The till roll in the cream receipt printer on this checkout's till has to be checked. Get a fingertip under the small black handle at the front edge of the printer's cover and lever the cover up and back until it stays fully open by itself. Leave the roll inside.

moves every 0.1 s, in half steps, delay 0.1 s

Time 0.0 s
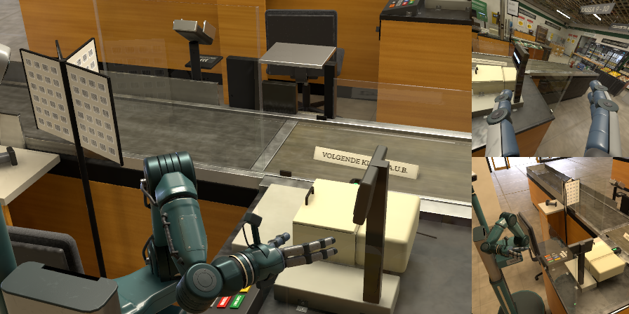C529 R523681494581507559557465426106t500437622i510562623m490562623e463655512

hold
R501490504499500499500
R504474507494498497500
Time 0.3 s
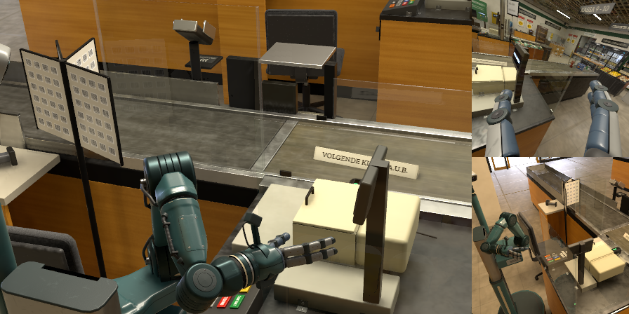C529 R523680495581507559557465426106t500437622i510562623m490562623e463655513

R508452511489498494500
R513434516486498491500
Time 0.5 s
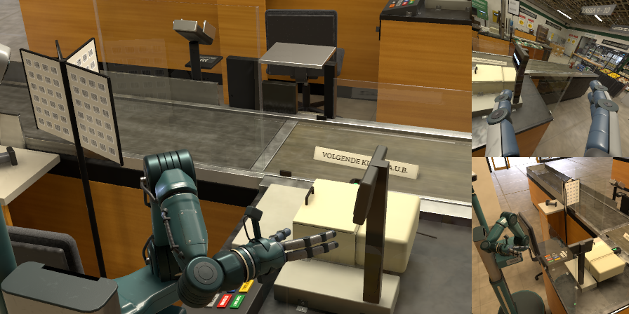C529 R524675496580508559557461428106t500437622i510562623m490562623e463655515

R517416520482498490500
R518404524479500487500
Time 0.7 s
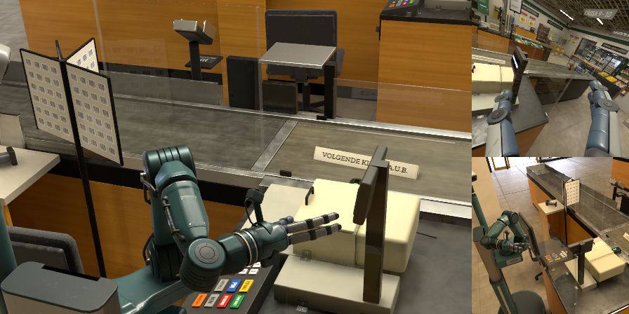C529 R526667498580509559556454431106t500437622i510562623m490562623e462654518

R518396527477502486500
R517394528479504484500
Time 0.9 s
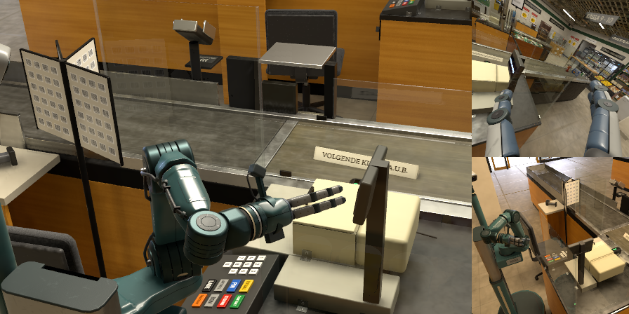C529 R528653501581511558553444437106t500437622i510562623m490562623e462653521

R515396533479506484500
R513398538480508483500
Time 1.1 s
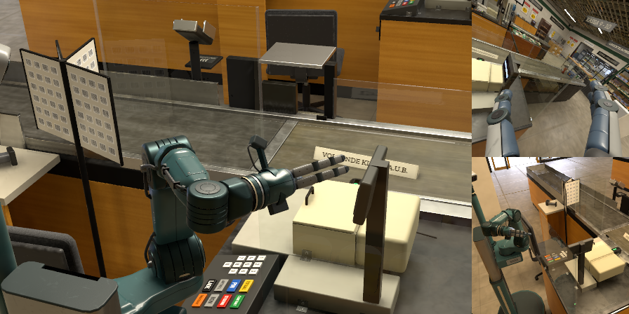C529 R530642505583511555548436440106t500437622i510562623m490562623e461653524

R511402548480506480500
R510406555480504480500
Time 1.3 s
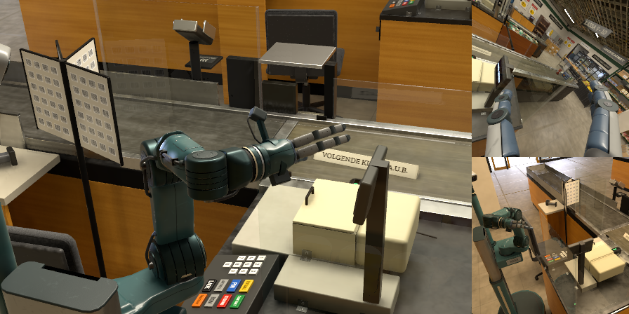C529 R531632511584510553543428445106t500437622i510562623m490562623e461652526

R508412565479502482500
R507424575479500482500
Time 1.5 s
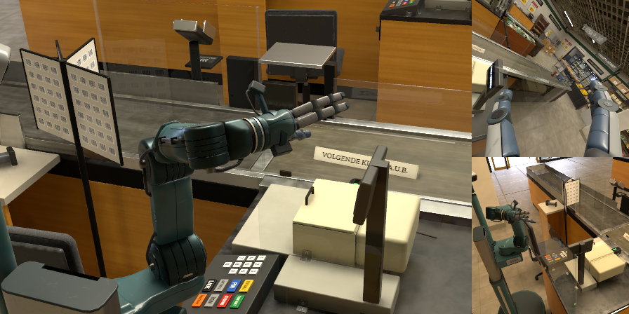C529 R532623518585509552538422451106t500437622i510562623m490562623e460652527

R504440589477496483500
R503460599475492486500
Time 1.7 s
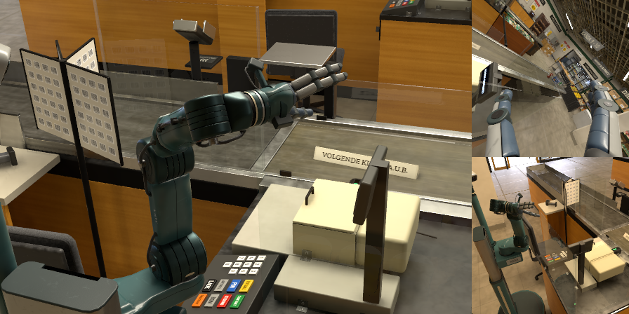C529 R532617528585509553534416459106t500437622i510562623m490562623e459652529

R503480605473490490500
R504500606470488493500
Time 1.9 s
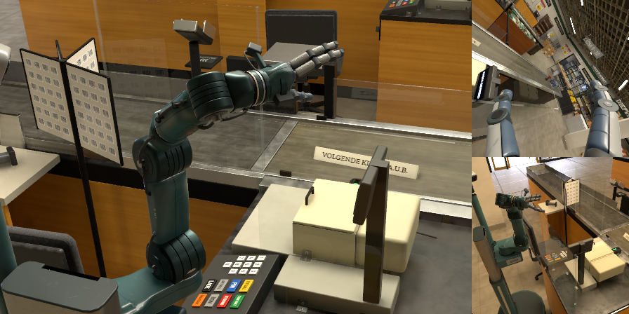C529 R533616540583512555533411469106t500437622i510562623m490562623e457652531

R505518605469486494500
R505532602466484497500
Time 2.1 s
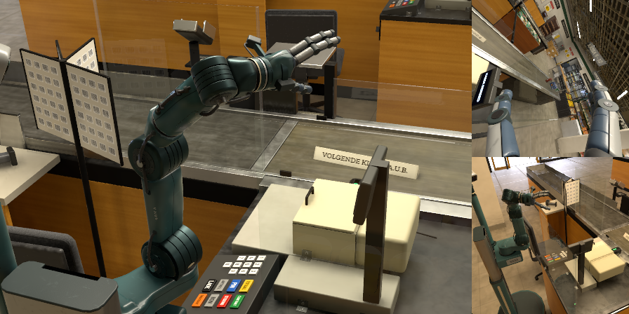C529 R533618551580517558533407482106t500437622i510562623m490562623e455652534

R507544598466484500500
R505552593465486501500
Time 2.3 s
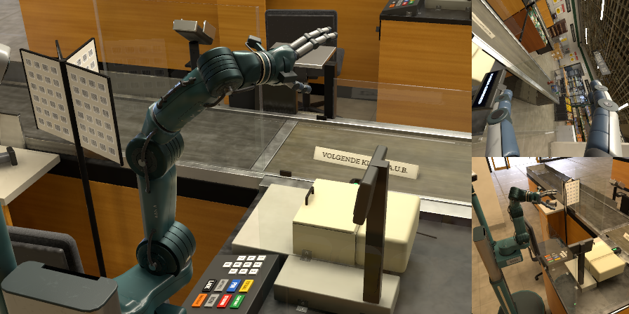C529 R534623562576525560533406496106t500437622i510562623m490562623e454652536

R505556591465486501500
R503560588465488501500
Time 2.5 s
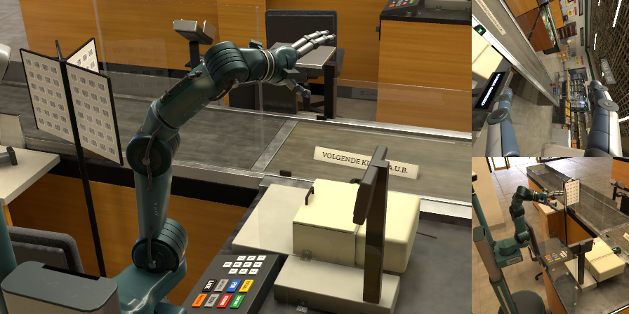C529 R534628569574531560533406507106t500437622i510562623m490562623e453653538

R501564586465488501500
R500566585466488500500
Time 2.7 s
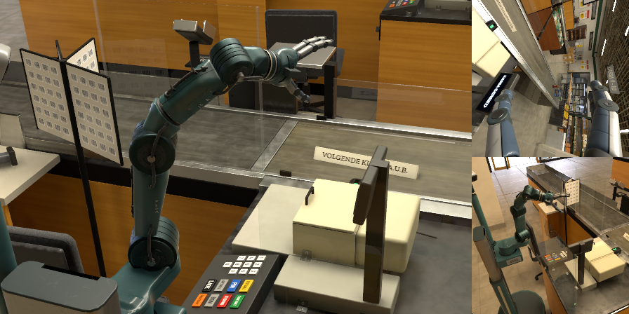C529 R534635579572539558533408521106t500437622i510562623m490562623e453653541

R498568583465490498500
R497570582465490498500
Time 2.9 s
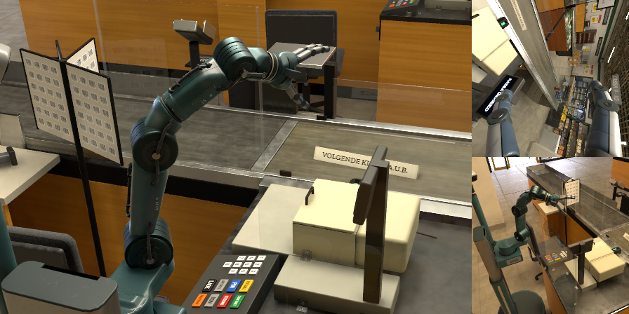C529 R534643588570546555531411534106t500437622i510562623m490562623e453654545

R494570579466490497500
R493570578467490496500
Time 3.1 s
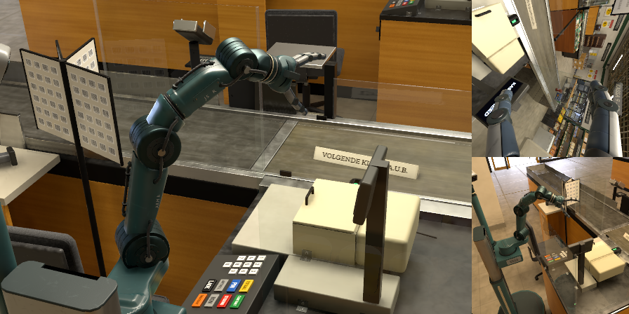C529 R533652600568553551528417549106t500437622i510562623m490562623e453655549

R491570576466490494500
R490572575467490493500
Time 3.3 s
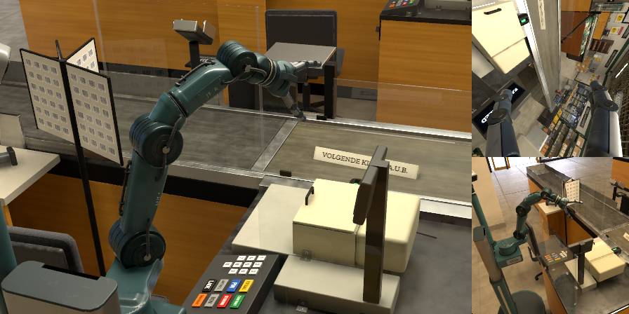C529 R532660608567558546524424560106t500437622i510562623m490562623e453656553

R488574574469490491500
R488576574469490491500
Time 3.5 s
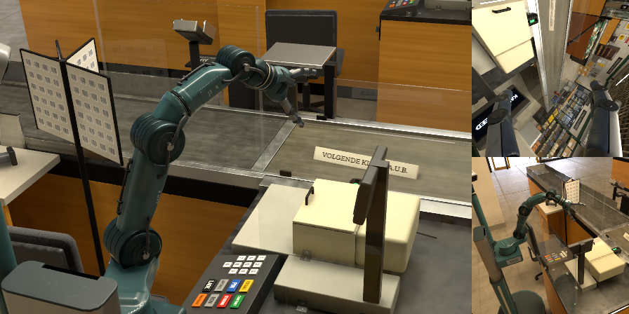C529 R531669617568561542519431570106t500437622i510562623m490562623e453658558

R487578572468488490500
R486580571469488489500
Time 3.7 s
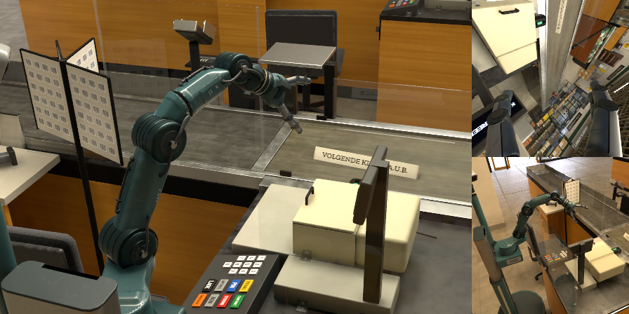C529 R530675623568563538515437576106t500437622i510562623m490562623e453660563

R486580568472488489500
R484582566473488487500
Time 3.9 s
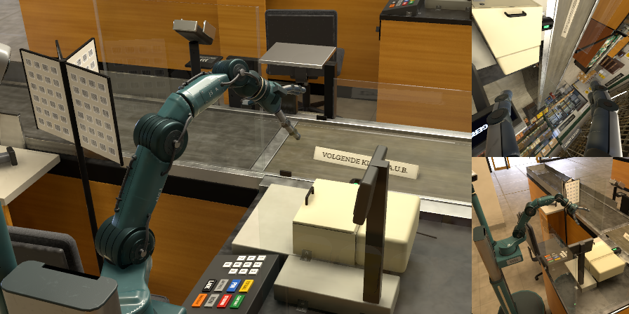C529 R528684630569564534509446583106t500437622i510562623m490562623e453664569

R484582564472488486500e493546555
R481584561473486484500
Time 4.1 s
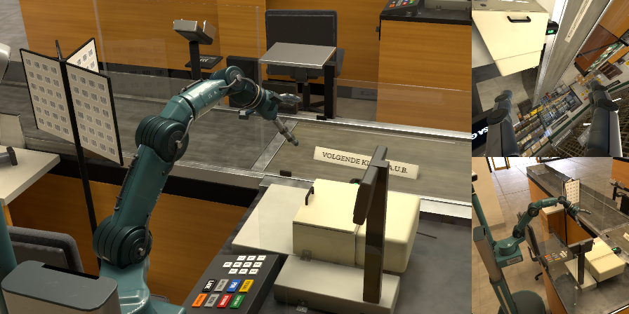C529 R527693638571563531502454589106t500437622i510562623m490562623e452668575

R481586558475486486500
R481588558476484484500
